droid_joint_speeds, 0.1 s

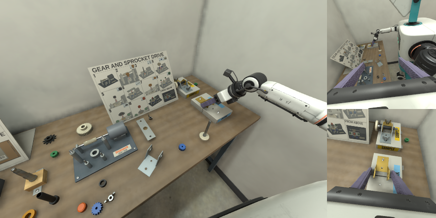R joints 35 70 -36 94 -107 55 1, 572 -424 914, 57 15 -81, 25 -97 0, 72. L joints 98 119 -61 123 -17 87 -53, 223 280 1244, 22 -86 -45, -97 -24 -2, 128. Torso joints 385. Base. Head -17 43. Camera 149 -25 1359, 69 -22 -69, -30 -95 0

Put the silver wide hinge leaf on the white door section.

[0.06, 0.03, 0.03, 0.04, 0.03, 0.09, 0.02, 0.43, 0.00, 0.00, 0.00, 0.00, 0.00, 0.00, 0.00, 0.00, 0.000, 0.000, 0.000, 0.00, 0.00, 0.00]
